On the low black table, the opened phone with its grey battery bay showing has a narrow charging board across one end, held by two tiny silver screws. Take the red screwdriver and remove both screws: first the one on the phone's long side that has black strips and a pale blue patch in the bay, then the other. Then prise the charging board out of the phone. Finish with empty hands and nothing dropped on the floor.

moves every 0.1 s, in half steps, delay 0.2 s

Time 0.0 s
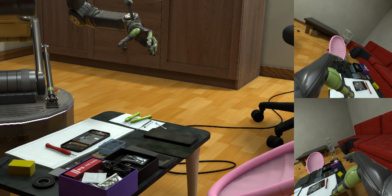C517 R359562548585550516531477408096t515488623i521606624m504606625r487607622l472604602e276553628 L491577652461536415410505543096t515512623i521394624m504394625r487393622l472396602e431561752

hold
R501506498 L500504500
R501520498e500518500 L500518500e500518500
R500534500e500536500 L499534497e500536500
R500542500e500544500 L501542498e500544500
R501540498e500542500 L500540500e500542500
R499532497e498534499 L500532500e501534503
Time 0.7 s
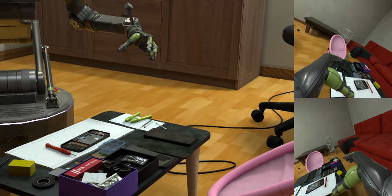C517 R359568548585550516531477408096t515488623i521606624m504606625r487607622l472604602e276557629 L491582652461536415410505543096t515512623i521394624m504394625r487393622l472396602e430565752

R498514499e498518499 L500516500e502518504
R500502500 L501502498e502504501
hold
hold
hold
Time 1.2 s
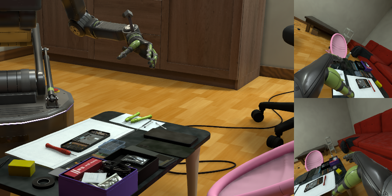C517 R359573548585550516531477408096t515488623i521606624m504606625r487607622l472604602e276565629 L491588652461536415410505543096t515512623i521394624m504394625r487393622l472396602e431572752

hold
Li499500500m500504500
Li498500500m500524497r500516501l500505502
Li496500500m501551480r500543492l502529507
Li495500500m502556456r502563465l506558492
Lm502536456r503550448l507560464
Lm501514472r503524456l505536452
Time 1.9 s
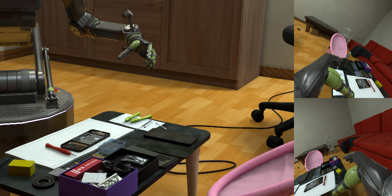C517 R359573548585550516531477408096t515488623i521606624m504606625r487607622l472604602e276564629 L491588652461536415410505543091t515512623i519394624m504419621r487411622l472404606e431572752

Lr501504478
Lm500501495
L498502499t500497501i500503501r500500496l500499496
L491516487505504496500t500488501i500512501
L485536472508506491500t500489501
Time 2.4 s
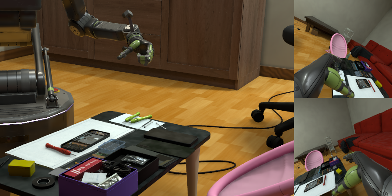C517 R359573548585550516531477408096t515488623i521606624m504606625r487607622l472604602e276565629 L491588652461536415410505543071t515512623i515396624m506457578r490460569l479461561e431572752

L474554455513510487500t500487501i500511500
L462564443516516482500t500489500i500510500
L456566435518520478500t500488500i500511500
L453562432519520477500t500489500i500511500
L448554429519522474500t500489500i500510500
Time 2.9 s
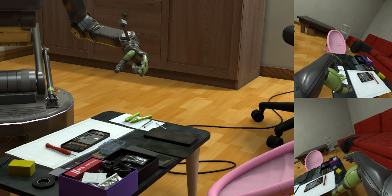C517 R359573548585550516531477408096t515488623i521606624m504606625r487607622l472604602e276565629 L485600643459548422415509551048t515497625i515412626m506456575r490460566l478461560e433575747

L443548426517524473500t500490500i500512500
L439542424516528470500t500491500i500513500
L438538426516530467500t500491500i500506500
L436532422515532465500i500503500
L434526421515534462500t501492498i501511497m500500499r500499499l500500499
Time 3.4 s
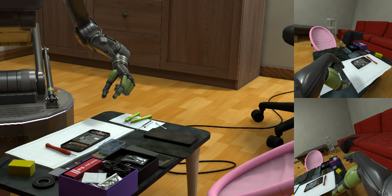C517 R359573548585550516531477408096t515488623i521606624m504606625r487607622l472604602e276564629 L470616624458570442432518571023t515481625i516430626m506456575r490460566l478461560e439580735

L437520423511534460500t500498500i500503500r500499500l501500500e499522426
L438514426509536459500t500491498i500509498r500500499e497518425
L441510428508534458500t499501501i499496501r499500500e501512427
L447506431506534457500t499499500e503508428
L453502435506534457500m500500501
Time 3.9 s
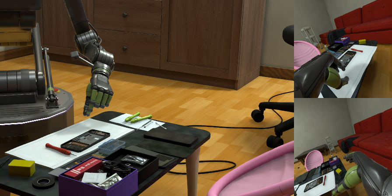C517 R359573548585550516531477408096t515488623i521606624m504606625r487607622l472604602e276564629 L453624603472589463467527590010t516472624i516438625m506456574r490460566l479461559e440586716

L457500437503532457500
L458498438502532456500
L462498441503532454500
L468496442500530455500
L471494441498528454500r501500500
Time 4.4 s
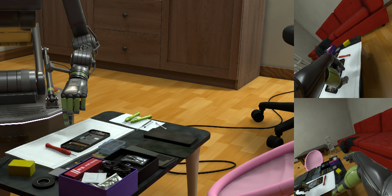C517 R359574547585550516531477408096t515488623i521606624m504606625r487607622l472604602e276565629 L441625585502596472509527596011t515471624i515435625m506456575r490460566l479461559e441587696

R500498500 L474492444497528453500
L476490445497528453500
L477488446497526453500e506480445
L479486447495526452500e508478446
L486486458495520459500e501482458
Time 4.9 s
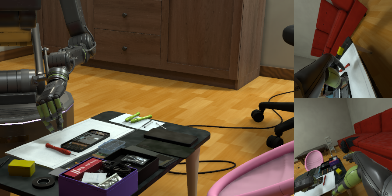C517 R359574547585550516531477408096t515488623i521606624m504606625r487607622l472604602e276565629 L434624569536587467545515588011t515471624i515435625m506456575r490460566l479461560e440584679

L489488469496514472500e495488471
L495492482498508485500e496494483
L499496494499504494500e499498494
hold
hold
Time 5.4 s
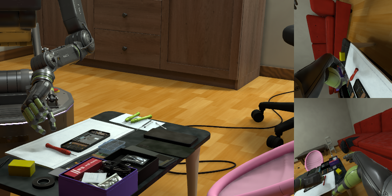C517 R359574547585550516531477408096t515488623i521606624m504606625r487607622l472604602e276565629 L431620558556571457561499579011t515471624i515435625m506456575r491460566l479461560e440580669

hold
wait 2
L501496503
hold
hold
L504506498
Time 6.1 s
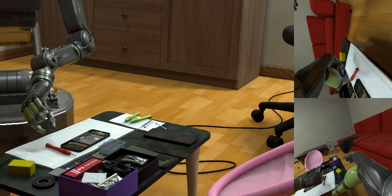C517 R359574547585550516531477408096t515488623i521606624m504606625r487607622l472604602e276564629 L431620558556571456562499579011t515471624i515435625m506456575r491460566l479461560e440580669

L509516494
L510524492
L509530494
L508534495
L508532495
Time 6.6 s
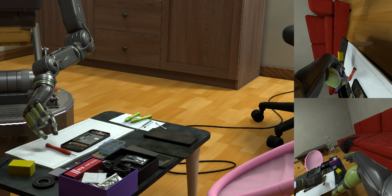C517 R359574547585550516531477408096t515488623i521606624m504606625r487607622l472604602e276564629 L433625557556571457562499579011t515471624i515435625m506456575r491460566l479461560e440580668

L506526499
L502518501
hold
L500500500
hold
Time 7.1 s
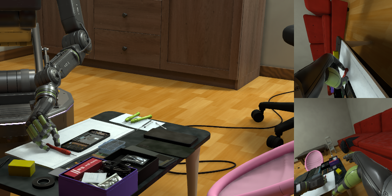C517 R359574547585550516531477408096t515488623i521606624m504606625r487607622l472604602e276564629 L434632556556571457562499579011t515471624i515435625m506456575r491460566l479461560e438580667

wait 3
Lt500496500i500505500
hold
Lt500496500i500505500
Lt500496500i500505500
Li500505500
Lt500497500i501505500
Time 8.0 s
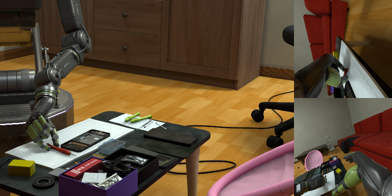C517 R359574547585550516531477408096t515488623i521606624m504606625r487607622l472604602e276564629 L434632556556571456562500579005t515468624i516440625m506456575r491460566l479461560e438580667

Li500505500
Lt501496499i501506498m500500499r499500499l500500499
Lt501494499i501507498m500500497r499500497l500500498
Ll500500497
Lm500500497r500500497
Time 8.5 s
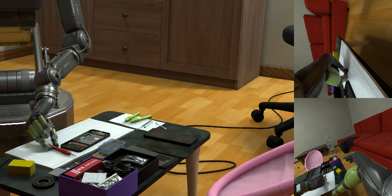C517 R359574547585550516531477408096t515488623i521606624m504606625r487607622l472604602e276564629 L434632556556571456562500579000t515466625i516444626m506456575r490460566l479461559e438580667

Lm500500497r500499498l500499498
Lt501494498m500500497r500499498
hold
hold
Li501507498m500500499r500499499l500500499
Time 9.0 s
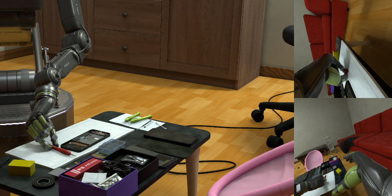C517 R359574547585550516531477408096t515488623i521606624m504606625r487607622l472604602e276564629 L434632556556571456562500579000t515465625i516445626m506456570r490459562l478460556e438580667

L500496500t500493499
L500490500m500500499r500500499
L501484503t501493498m500500499r500500499l501500499
L503480507
L506482513m500500499
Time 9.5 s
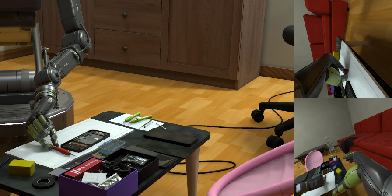C517 R359574547585550516531477408096t515488623i521606624m504606625r487607622l472604602e276564629 L434632556556571457562499579000t515465625i516445626m506456568r490458561l478460555e438580667

L509484520t501493498i501508497r500500499
L512488526
L512492529
L512500526
L510508525
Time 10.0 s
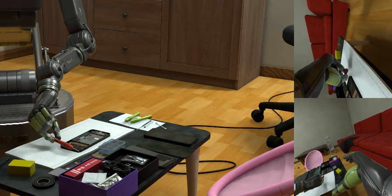C517 R359574547585550516531477408096t515488623i521606624m504606625r487607622l472604602e276564629 L436627560556571456562500578000t515465625i516445626m506456567r490459560l479460554e442581671

L509514520
L505514510
L502510504
hold
hold
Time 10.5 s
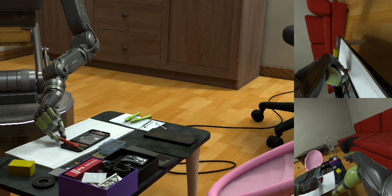C517 R359574547585550516531477408096t515488623i521606624m504606625r487607622l472604602e276564629 L438630566556571456562500578000t515465625i516445626m506456567r490459559l479460554e444582677

hold
Lt500496499i500504499
Lt501500500i500501500
Lt500502500i500498500
Lt500504500i499496500
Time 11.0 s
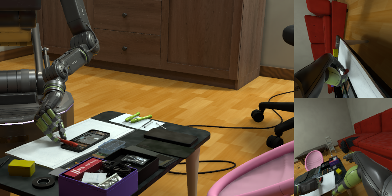C517 R359574547585550516531477408096t515488623i521606624m504606625r487607622l472604602e276564629 L438630566556571456562500579000t515465625i516444626m506456567r490459559l479460554e444582677

Lt500506500i499492499m500500502r500500502l500500501
Lr500500503l500501503
Lt500501500i499496500m500499504r500500503l500501504
Lt500498500i500499500m500499503r500500503l500501504
Lm500500502l500500502
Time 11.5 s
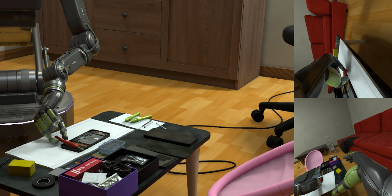C517 R359574547585550516531477408096t515488623i521606624m504606625r487607622l472604602e276564629 L438631566556571456562500579010t515472625i515437625m506456569r490459562l478461556e444582677

Lm500500502r500500502l500500502
Lr500500502
Lm500500502
Lr500501501l501500500
Lt500501500i500498501m500500502
Lt500510502i500487503m499500512
Lt500525502i502473502m498488534
Lt500536499i505465499m497460547
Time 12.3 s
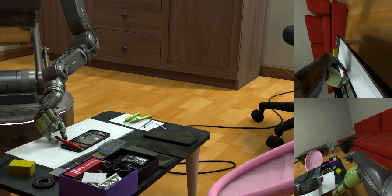C517 R359574547585550516531477408096t515488623i521606624m504606625r487607622l472604602e276564629 L438631566556571456562500579009t515470625i515436626m506456574r490460566l479461559e444582677

Lt501534496i504471496m499446539
Li507482496m502451519
Lm503471503
Lm502487499
hold
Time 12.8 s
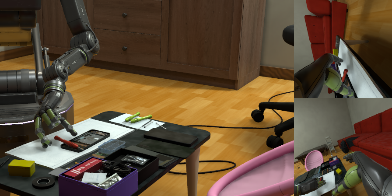C517 R359574547585550516531477408096t515488623i521606624m504606625r487607622l472604602e276564629 L438631566556571456562500579095t515510623i522399626m505402626r490460566l479461559e444582677

Lm500498500
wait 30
Li500496499
hold
hold
hold
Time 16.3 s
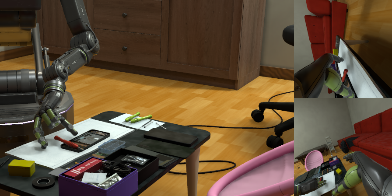C517 R359574547585550516531477408096t515488623i521606624m504606625r487607622l472604602e276564629 L438631566556571456562500579096t516512623i524396625m506394625r490460566l479461559e444582677

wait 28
Le512494496
Le530486490
Le539480487
Le538476484
Le538474481
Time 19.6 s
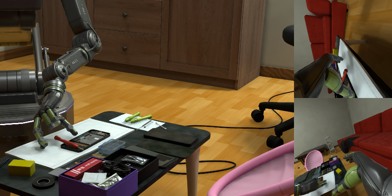C517 R359574547585550516531477408096t515488623i521606624m504606625r487607622l472604602e276565629 L438631566556571456562499579096t516512623i524394624m506394625r490460566l479461559e447581676

L502500501e536472480
Le534472479
L502500501497498501500t499482502i500515501m500512500e521482489
L501500503490498496500e501502506
L498498503487500494500t500484501i500513500m500512500
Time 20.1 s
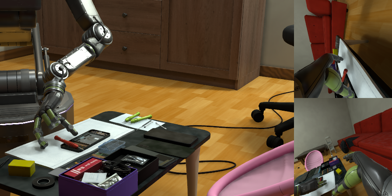C517 R359574547585550516531477408096t515488623i521606624m504606625r487607622l472604602e276565629 L438631566556571456562500579096t516512623i524394624m506394625r490460566l479461559e457574671

L497498505486500496500t500488500i500511500m500512500
L498500503484498495500t500488500i500512500m500512500
L498500503485498493500t500485500i500512500m500512500
L498500503485498493500t500488500i500511500m500512500
L500500504484498495500t500491500i500512500m500512500
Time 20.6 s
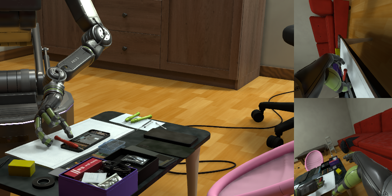C517 R359574547585550516531477408096t515488623i521606624m504606625r487607622l472604602e276565629 L438631566559563450561506579060t515489625i524416626m506413625r490460566l479461559e454577675

L498500503484498495500t500492500i500511500m500512500
L498500503485498493500t500498500i500506500m500510500
L498500503485498493500t500497500i500504500m500505500
L500500504485500493500m500501500
L500500504484500495500t501493498i500504499m500501499r500500499l500500499
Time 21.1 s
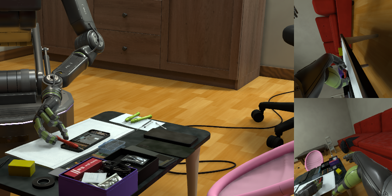C517 R359574547585550516531477408096t515488623i521606624m504606625r487607622l472604602e276565629 L438631567564552443560513579029t515475625i524432625m506431625r490460566l479461559e447582680

L501500503484498495500t500498500i500501500m500502500r500500501l500499500
L497500501489498495500i500499500m500502500l500500501e481506504
L499498502r500500501l500500501
Li500499500
hold
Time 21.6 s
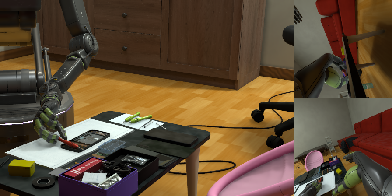C517 R359574547585550516531477408096t515488623i521606624m504606625r487607622l472604602e276565629 L438631567567541438560521577023t515472624i524435625m506434625r490460566l479461559e441585683

L500498500
Lt500494500i500505500m500505500
L500500500
L500502500t500494500i500505500m500505500
Lt500495500i500505500m500505500
Lt500495500i500505500m500505500
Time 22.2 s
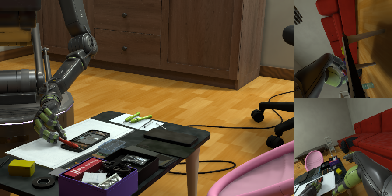C517 R359574547585550516531477408096t515488623i521606624m504606625r487607622l472604602e276565629 L438631567567541438560521577015t515468625i524438625m506438625r490460566l479461560e441585683

Lt500495500i500505500m500505500
Lt500495500i500506500m500505500
Lt500499500i500502500m500505500
Lt500496498i499502499m500501499
Lt501491497i499503498m500503498r500500498l500500499
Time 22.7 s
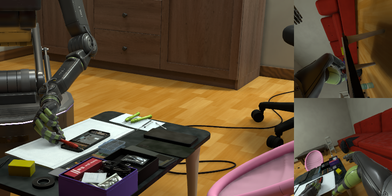C517 R359574547585550516531477408096t515488623i521606624m504606625r487607622l472604602e276565629 L438631567567541438560521577005t515463625i524444626m506444626r490460566l479461560e441585683

Lt501486495i499505498m500504497r500500497l501500497
Li499506498m499505497
Lm499506497r500500497
Lr500500497l501500497
hold
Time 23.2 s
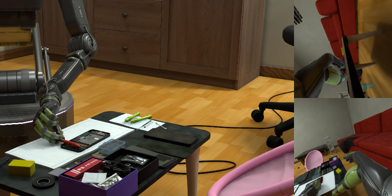C517 R359574547585550516531477408096t515488623i521606624m504606625r487607622l472604602e276565629 L438631567567540438560521577003t515461624i524444626m506444625r490460564l479461557e441585683

Lr500500497
L500494500r500500497l500500498
L500488500
L502480501r500499497l500500498
L502472501
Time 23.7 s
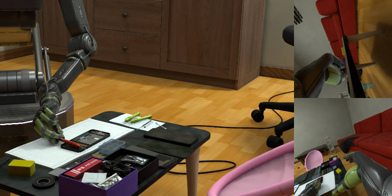C517 R359574547585550516531477408096t515488623i521606624m504606625r487607622l472604602e276565629 L437630567567540438560521577002t515461624i524444626m506444625r491460559l479461554e441585683

L496470495501494498500
L490474486504484498500t502490497i498507498r499499499l500499499
L484474476508474498500
L483474470514464497500
L483470470518462497500i498507497m500504498r500499499l500499499
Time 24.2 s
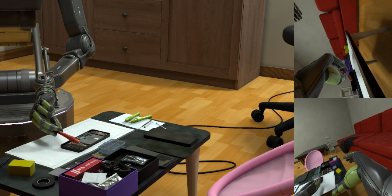C517 R359574547585550516531477408096t515488623i521606624m504606625r487607622l472604602e276565629 L436624566572541444553518583001t515461624i524444626m506446625r490459557l479460552e439586682

L487468473523462500500
L491468477526464504500e460468425
L496466481529468506500i498508497m500501499r500499499l500499500e482458420
L504468486532472509500e493454425
L507468493532474513500e499450431
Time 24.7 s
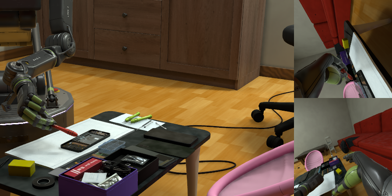C517 R359574547585550516531477408096t515488623i521606624m504606625r487607622l472604602e276565629 L433617560585549481522499598000t515460624i524443626m506447624r490458556l478459551e423581665

L511468497534478517500e507448436
L515470502534484521500e516450444
L519470507534488524500e527452453
L520472513534492529500e533456462
L520474517532496532500e530466474
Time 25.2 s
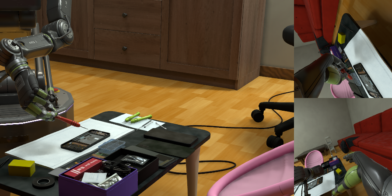C517 R359574547585550516531477408096t515488623i521606624m504606625r487607622l472604602e276564629 L436609560577562516505469595000t515460624i524443626m506447624r490457556l478458551e424568647

L523474519528500534500
L524476522524506537500
L525478525522508537500
L525480528519512538500
L527480529516516538500
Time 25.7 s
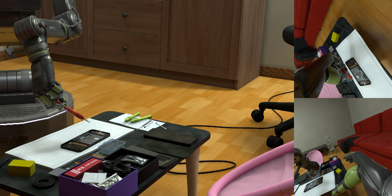C517 R359574547585550516531477408096t515488623i521606624m504606625r487607622l472604602e276565629 L441603566556576534519448583000t515460624i524443626m506447624r490457556l478458551e433560641

L529482530512518538500
L527484531507518538500t500490497i498509497m500501501e555494518
L527488531504520538500e566490523
L529490533500522538500e555496525
L531492534497522538500
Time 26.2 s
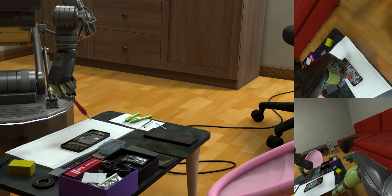C517 R359574547585550516531477408096t515488623i521606624m504606625r487607622l472604602e276564629 L447599574532588536551452571000t515460624i524443626m506447624r490457556l478458551e444559644

L530494531494524536500
L530498531492524535500
L530500531490524534500
L533504530486524534500
L533506530483524532500
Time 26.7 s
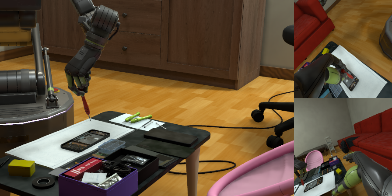C517 R359574547585550516531477408096t515488623i521606624m504606625r487607622l472604602e276564629 L454598582508596526579478558000t514460624i523444626m506447625r490457556l478458551e456559651

L529506525485522528500t503490497m500502499
L522506518487516520500
L512504510491510514500
hold
hold
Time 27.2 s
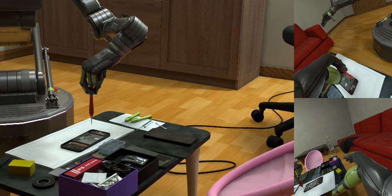C517 R359574547585550516531477408096t515488623i521606624m504606625r487607622l472604602e276564629 L461600587487598513590507543000t514460624i523444626m506447625r490457556l478458551e462559656

hold
L498504503498502496500
L495512504497506493500
L494516506497506493500
L495516504499504494500
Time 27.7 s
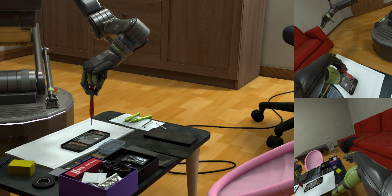C517 R359574547585550516531477408096t515488623i521606624m504606625r487607622l472604602e276564629 L461601588487599511591507540000t514460624i523444626m506447625r490457556l478458551e462559656

hold
hold
hold
L500500500
L499502497
L499502497
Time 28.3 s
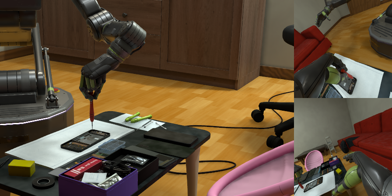C517 R359574547585550516531477408096t515488623i521606624m504606625r487607622l472604602e276564629 L460604588491599511592504538000t514460624i523444626m506447625r490457556l478458551e461561657

L500502500
L499504502
hold
hold
hold
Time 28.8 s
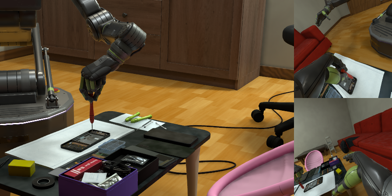C517 R359574547585550516531477408096t515488623i521606624m504606625r487607622l472604602e276564629 L460606588491599511592504538000t514460624i523444626m506447625r490457556l478458551e461561656

L500500500
L502502501498498499500
L501500503498490499500
L501500503500480500500
L501500503500470500500
L501500503500462500500
